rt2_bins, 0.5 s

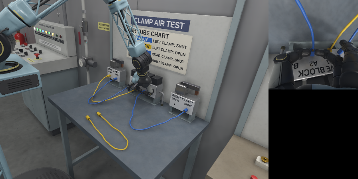R 732 -229 74, 37 24 -90, -14 97 20, 9, tips 0 -19 157, 30 94 176, 0 14 160, -30 95 176. Camera -47 -886 577, 66 62 -43, 70 -71 5

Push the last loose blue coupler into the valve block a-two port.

0 129 127 128 129 129 144 255 128 128 128 128 128 128 128 128 128 128 128 128
